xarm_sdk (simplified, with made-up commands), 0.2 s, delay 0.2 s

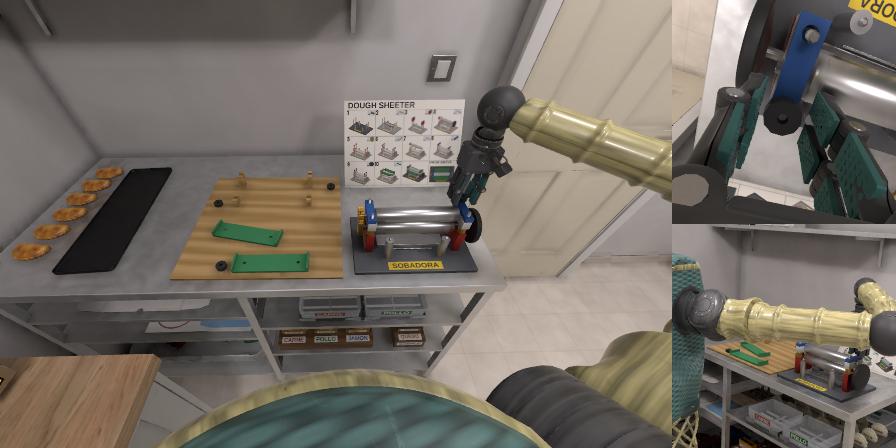R 555 -534 1028, 1 0 -100, 26 97 0, 38. Base. Head -19 45. Camera 127 -28 1493, 66 -23 -71, -32 -95 0
arm.set_servo_cartesian([555.0, -534.4, 1028.4, 179.7, 0.4, 165.0])
arm.set_gripper_position(287)
base.move(0.0, 0.0, 0.0)
head.move(-18.9, 45.3)

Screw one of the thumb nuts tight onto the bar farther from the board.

arm.set_servo_cartesian([554.6, -534.6, 1029.0, 180.1, 0.2, 196.5])
